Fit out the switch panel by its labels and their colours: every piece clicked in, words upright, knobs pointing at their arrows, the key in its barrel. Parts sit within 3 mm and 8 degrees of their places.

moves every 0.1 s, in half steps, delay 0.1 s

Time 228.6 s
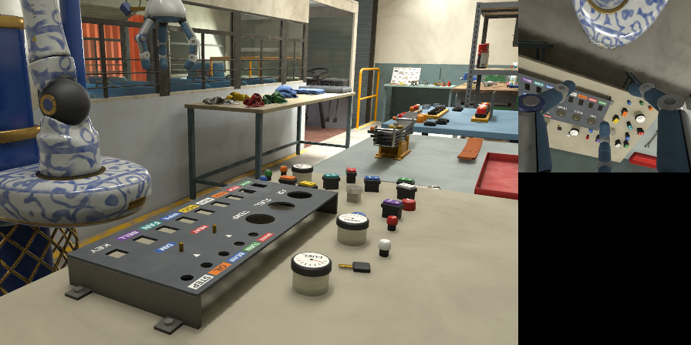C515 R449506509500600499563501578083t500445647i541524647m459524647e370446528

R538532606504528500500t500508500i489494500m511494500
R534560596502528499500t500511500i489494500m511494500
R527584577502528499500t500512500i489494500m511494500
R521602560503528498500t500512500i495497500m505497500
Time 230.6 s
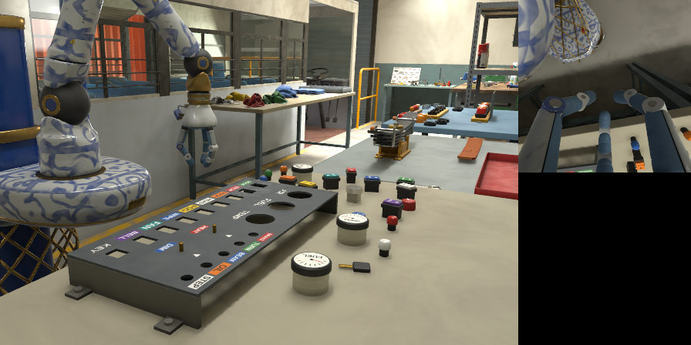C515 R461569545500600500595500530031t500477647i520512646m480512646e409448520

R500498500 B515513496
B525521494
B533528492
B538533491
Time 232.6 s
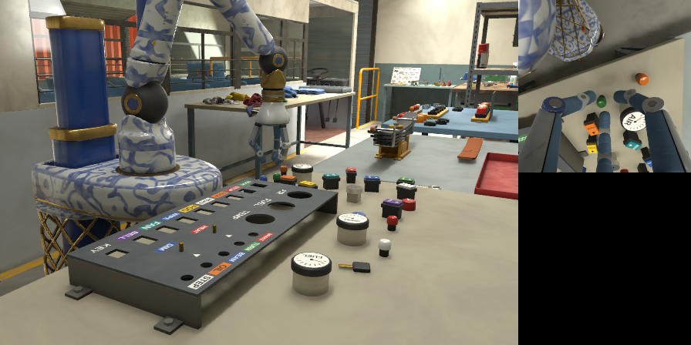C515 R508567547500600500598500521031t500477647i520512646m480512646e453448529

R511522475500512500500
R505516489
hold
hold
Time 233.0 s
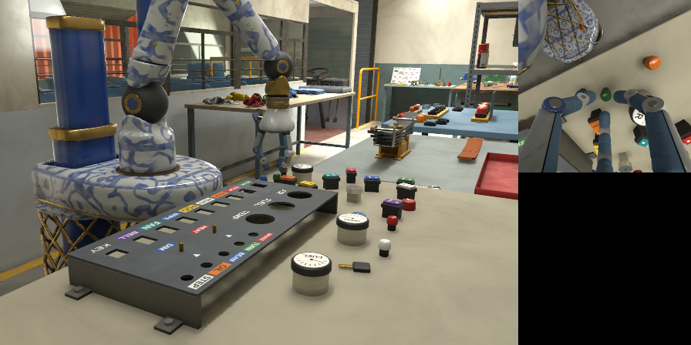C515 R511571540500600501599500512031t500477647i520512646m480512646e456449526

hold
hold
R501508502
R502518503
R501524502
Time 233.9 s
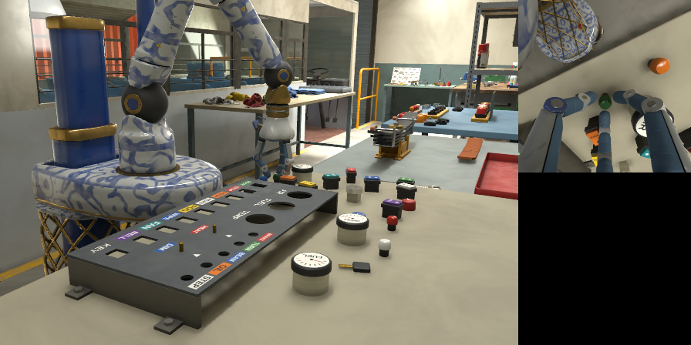C515 R511576541500600500599500512027t500479647i519511646m481511646e461451525

Rt500505500i496498500m504498500
Rt500505500i496498500m504498500
Rt500500499i499499500m499500500
R500496500t500503498i496497498m504497498
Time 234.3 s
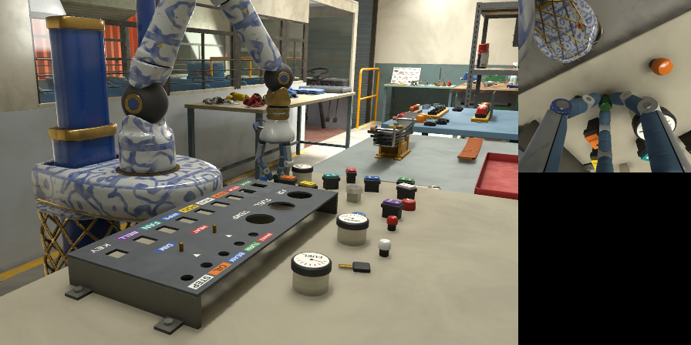C515 R511577541500600500599500512018t500484647i515509647m485510647e462451525

R499484498t500507497i492495496m508495496
R498466494t500508497i491495495m510494495
R495448476t500506497i493496496m508496496
R494438453500502500500
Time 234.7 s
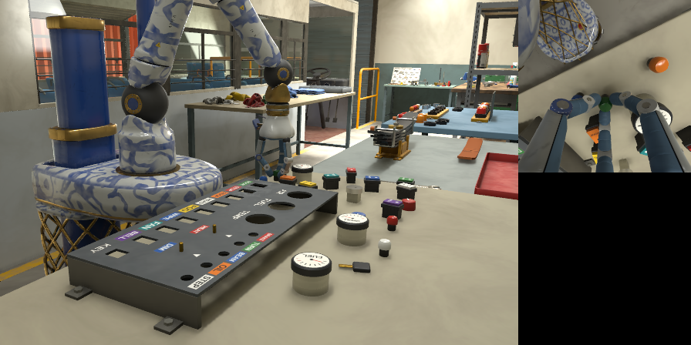C515 R511574540500600500599500512016t500485646i514509646m485509646e459450526

R488444420500506500500m508495496
R484458391498508501500t500506497i492495496m509495495
R482476378498508501500t500507497i491494495m510494495
R481488373498508501500t500508497i490494495
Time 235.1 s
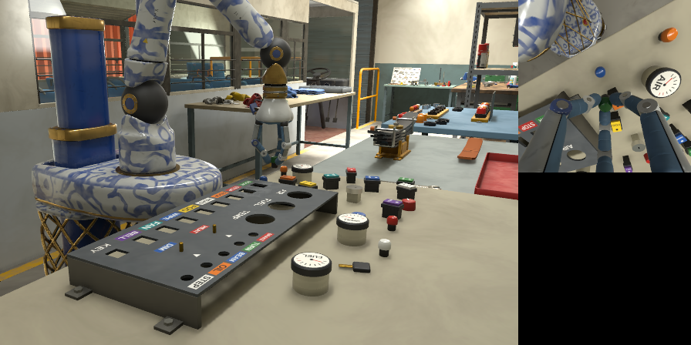C515 R509562524500600500600500508016t500485646i514509646m485509646e447446526

R482494371498510501500
R480498369498512501500
R480500369498512501500
R482502371498512501500
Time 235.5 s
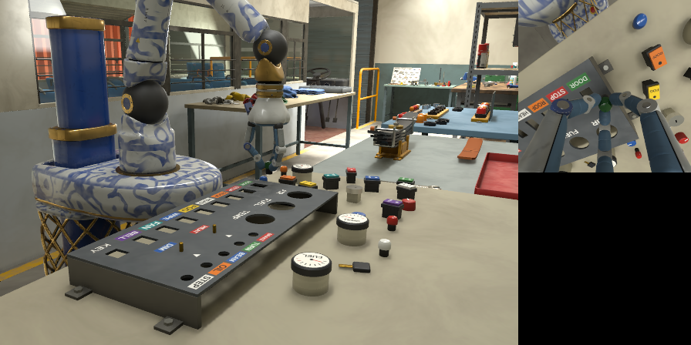C515 R506560501500600501600500502016t500485646i514508646m485509646e446447521

R480502369498512501500
R480502369498512501500
R480500369497512500500
R480500369497512500500
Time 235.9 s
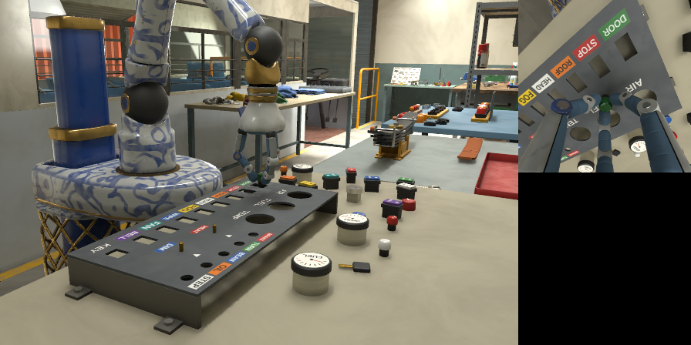C515 R502560470500600501600500493016t500485646i514508646m485509646e450450510

R479502367496512501500
R480502369497510502500
R482502371498510501500
R483504372498510501500
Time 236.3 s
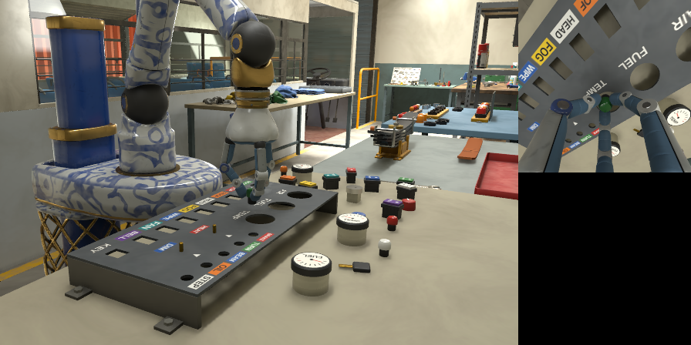C515 R498560445500600501599500485016t500485646i514508646m485509646e453456496

R483504382
R486508404497504500500
R491514433
R495518459
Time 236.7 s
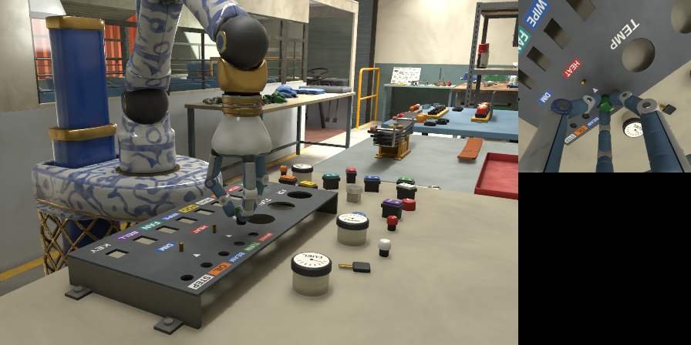C515 R494561420500600501598501480016t500485646i514508646m485509646e456466482

R500512483
R499504496
hold
hold
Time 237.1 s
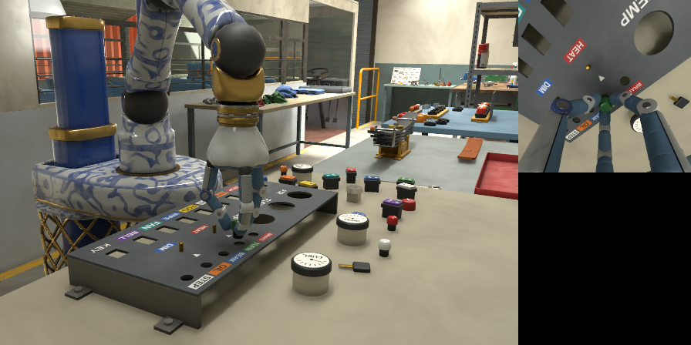C515 R494564412500600500598500479016t500485646i514508646m485509646e457469478

hold
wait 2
R502504499502500499500
R505506497
R503506498500500497500
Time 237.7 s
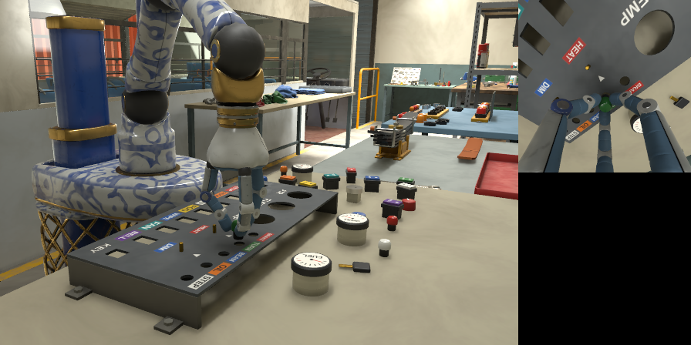C515 R494564412500600501598500479016t500485646i514508646m485509646e457469478

R502506499
R500508500
R500510500
R500510500
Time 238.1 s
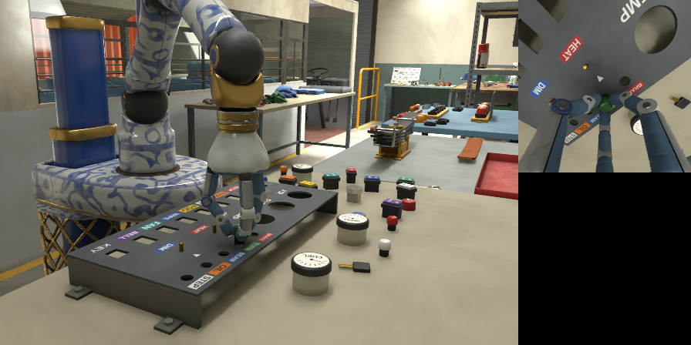C515 R494566412501600501598499479016t500485646i514508646m485509646e457470477

R500508500
hold
hold
hold
R500502500
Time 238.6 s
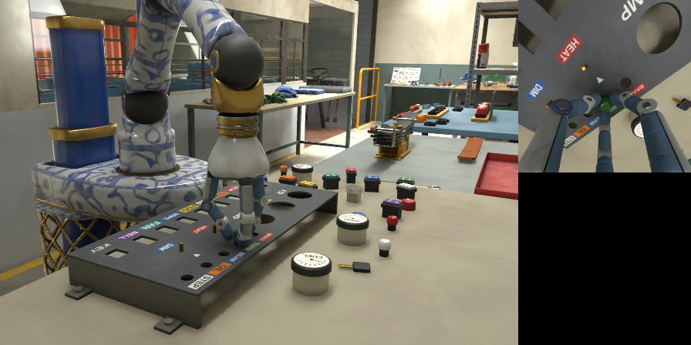C515 R494567412501600500598499479016t500485646i514508646m485509646e457470476

Rt500506497i493496496m508496496
R502502499t500502499i497499499m503499499
Rt500499500i501500500m499500500
Rt500499500i501501500m499501500
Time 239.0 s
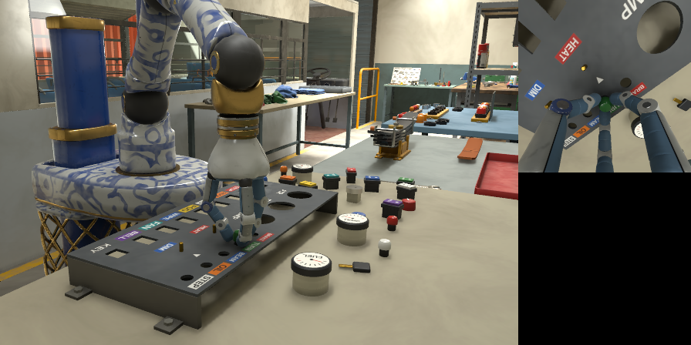C515 R494568412501600501598499479017t500485646i515509646m485509646e457471476

Rt500498500i501501500m498501500
Rt500498500i502501500m498501500
Rt500497500i502501500m498501500
Rt500497500i501501500m499500500
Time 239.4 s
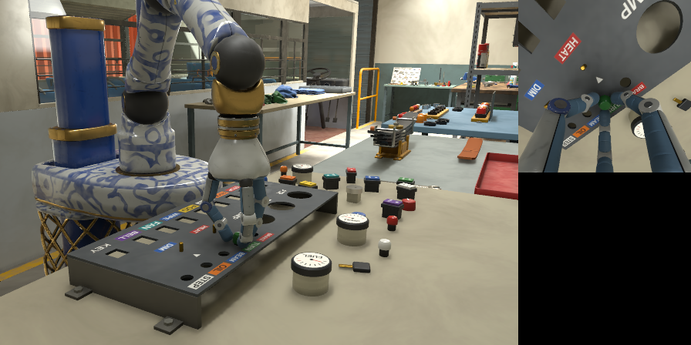C515 R494568412501600500598499479022t500482647i517510646m483510646e457471476

hold
Ri501500500
R498498501t500499500
R498488501
R500478500t500503500i498499500m502499500
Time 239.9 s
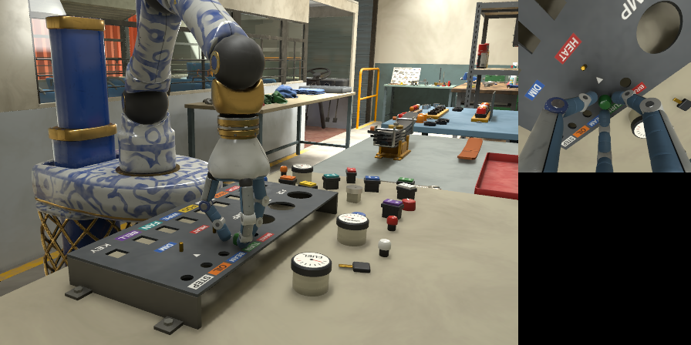C515 R494567412501600500598499479025t500479647i518510646m482510646e457471476

R503476500500500503500t500505500i496498500m504498500
R503482500t500505500m504498500
R500490500t500505500i496498500m504498500
Rt500505500i496498500m504498500
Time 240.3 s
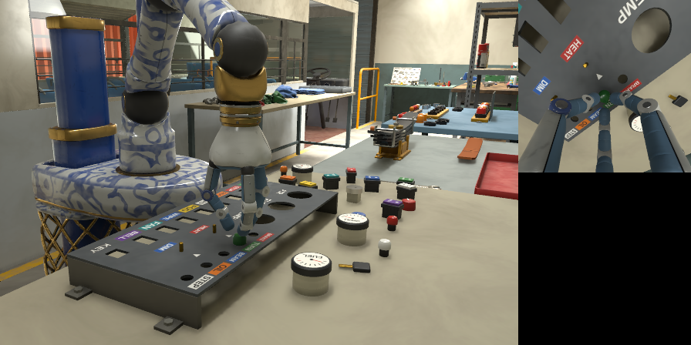C515 R495563412500600500598500479017t500484647i515509646m485508646e457469477

Rt500505500i496498500m504498500
Ri496498500m504498500
R500502500t500502499i498499499m503498499
R500504500t500506498i494496497m507496497
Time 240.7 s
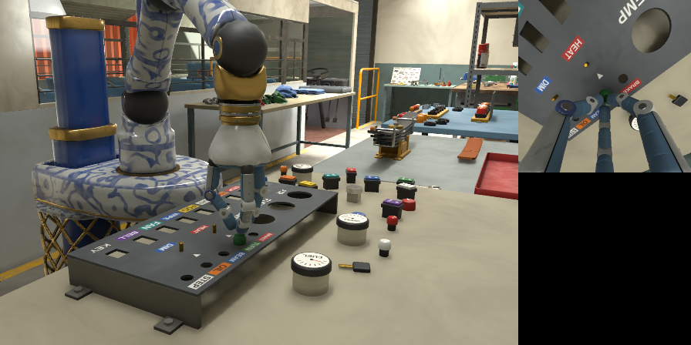C515 R494563412500600500598500479007t500489647i510506646m490506647e457469477

R500512500t500501500i499499500m501499500
R500522500t500503499i497498498m503498498
R500530500t500498501i501500501m499501501
R498536501
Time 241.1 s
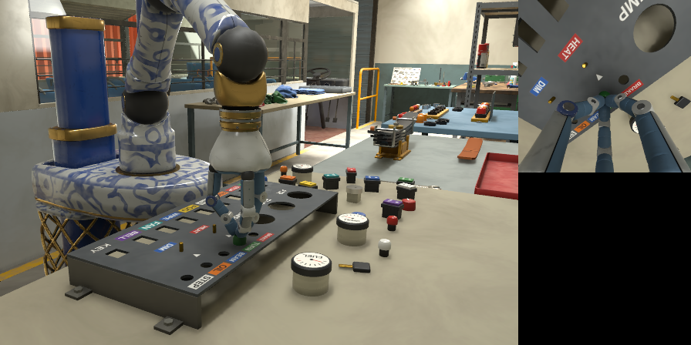C515 R495565412500600500598500479001t500492646i508504645m493504645e457470477

R498536501t500499500i502502501m498502501
Rt500504498i498500499m503500499
Rt500505498i496499499m504498499
hold
R501528502
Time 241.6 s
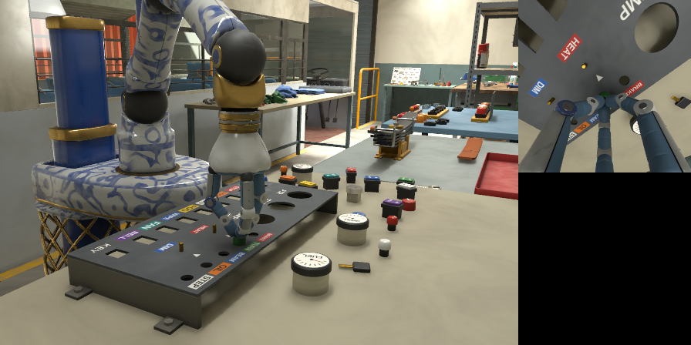C515 R495566412501600499598499479002t500491646i509505644m492504644e457470477

R507506503
R519484506m504498499
R552478517t500500499i501501500m500501500
R585482526t500492500i508505502m492506502
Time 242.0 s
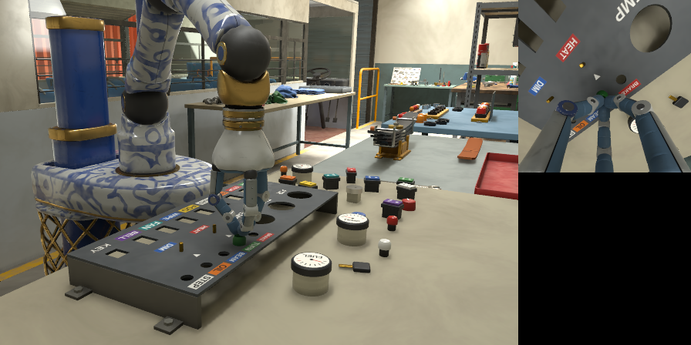C515 R496565412500600500598500479000t500491646i507504644m493503644e458470477

R604494529498498501500t500486500i513507502m487508502
R616498533t500487501i511506502
R620498537500496500500i507504501
R619500536
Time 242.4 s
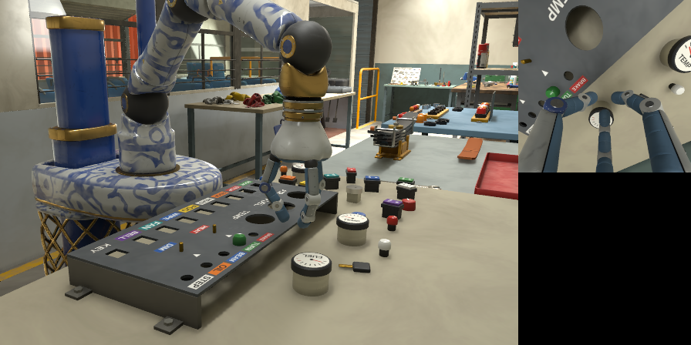C515 R520562420499600500598501480027t500478646i518510646m482511646e468475479

R619504533499496498500
R618510534
R604518532499498498500
R583526524
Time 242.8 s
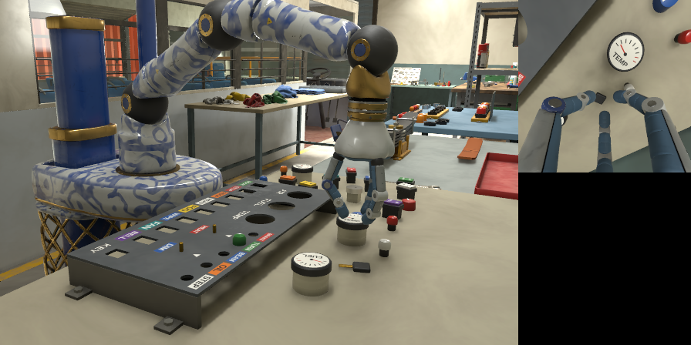C515 R545564427499600500599501483030t500476647i520512646m480512646e483487480

R551532513500498497500
R523536505
R507522503
hold
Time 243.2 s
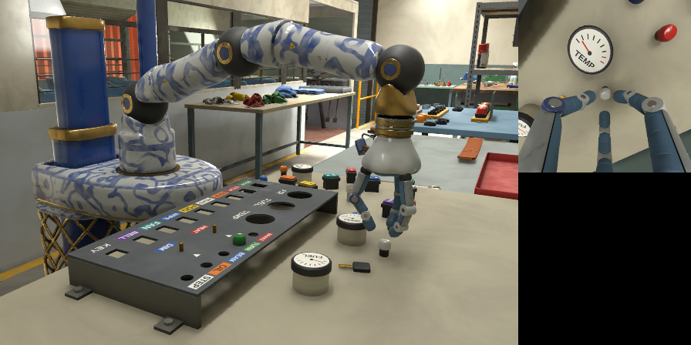C515 R554570430500600500599500484030t500476647i520512646m480512646e491500480

R500500500
hold
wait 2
R499508498
R498516497
